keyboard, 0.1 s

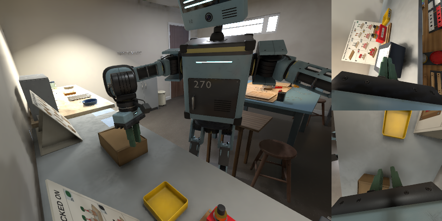R -120 291 464, 8 100 -5, -41 -1 -91, 22. L 430 365 209, -94 33 -5, 31 93 22, 0. Base. Camera 455, -1 36 93, 100 4 0

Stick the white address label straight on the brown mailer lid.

L> d2 r5 w1 x1
